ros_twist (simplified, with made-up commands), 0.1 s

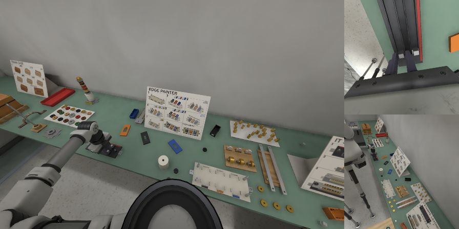R 579 392 36, 0 0 -100, 96 -27 0, 21. Base. Head 0 46. Camera 251 0 689, 70 0 -72, 0 -100 0

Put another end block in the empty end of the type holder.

twist: {linear: {x: 0.000, y: -0.050, z: 0.171}, angular: {x: 0.00, y: 0.00, z: -0.17}}
gripper: {position: 0.024}
cmd_vel: {linear: {x: 0.000, y: 0.000}, angular: {z: 0.00}}
head: {pan: 0.00, tilt: 0.00}
